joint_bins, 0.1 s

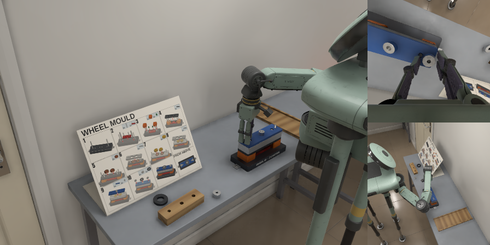R joints 73 100 -67 137 -66 98 -131, 524 -13 130, 0 0 -100, -32 95 0, 38. Torso joints 617. Base. Camera -223 896 865, 67 -54 -50, -62 -78 0

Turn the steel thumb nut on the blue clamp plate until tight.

127 127 129 129 128 129 120 52 128 128 128 128
